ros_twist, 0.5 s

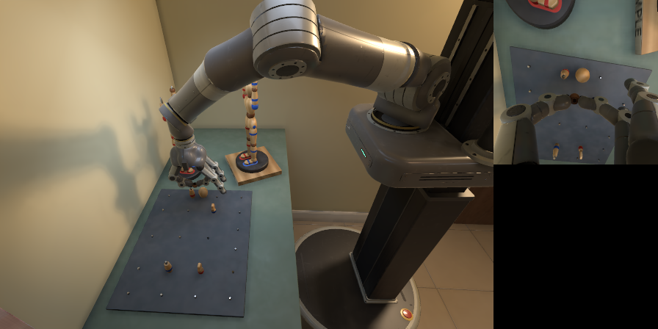R 647 -30 94, 0 0 -100, -100 -6 0, 11, tips 0 -20 158, 30 95 176, 0 14 160, -30 96 176. Base. Camera 432 597 692, 4 -77 -63, -100 -2 -4

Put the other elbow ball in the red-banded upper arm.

twist: {linear: {x: 0.067, y: -0.103, z: 0.242}, angular: {x: 0.00, y: 0.02, z: 0.05}}
gripper: {position: 0.000}
thumb: {thumb_x: 0.000, thumb_y: 0.000, thumb_z: 0.000}
index: {index_x: 0.000, index_y: 0.000, index_z: 0.000}
middle: {middle_x: 0.000, middle_y: 0.000, middle_z: 0.000}
ring: {ring_x: 0.000, ring_y: -0.002, ring_z: 0.001}
cmd_vel: {linear: {x: 0.000, y: 0.000}, angular: {z: 0.000}}
